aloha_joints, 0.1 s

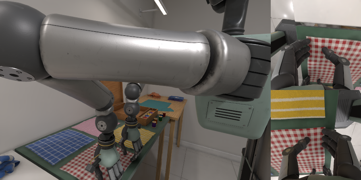R joints 97 0 -119 104 -60 0 11, 395 37 18, -1 1 -100, -100 -2 1, 33, tips 0 -26 145, 23 25 146, 0 25 147, -23 24 147. L joints 98 45 -124 124 -63 -11 -14, 389 220 18, -1 0 -100, 100 2 -1, 33, tips 0 26 144, 23 -24 147, 0 -24 147, -23 -24 147. Torso joints 729. Base. Camera 114 557 437, 45 -88 -16, -88 -47 5
[1.702, 0.782, -2.168, 2.168, -1.097, -0.183, -0.239, 0.26, 0.000, 0.026, 0.144, 0.023, -0.024, 0.147, 0.000, -0.024, 0.147, -0.023, -0.024, 0.147, 1.690, 0.004, -2.081, 1.821, -1.040, 0.002, 0.199, 0.26, 0.000, -0.026, 0.145, 0.023, 0.025, 0.146, 0.000, 0.025, 0.147, -0.023, 0.024, 0.147, 0.729, 0.000, 0.000, 0.000]

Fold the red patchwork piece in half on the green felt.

[1.696, 0.780, -2.170, 2.160, -1.094, -0.175, -0.247, 0.20, 0.000, 0.022, 0.145, 0.023, -0.019, 0.147, 0.000, -0.019, 0.147, -0.023, -0.019, 0.147, 1.684, 0.003, -2.085, 1.813, -1.037, 0.010, 0.191, 0.20, 0.000, -0.023, 0.144, 0.023, 0.020, 0.146, 0.000, 0.020, 0.147, -0.023, 0.019, 0.147, 0.728, 0.000, 0.000, 0.000]
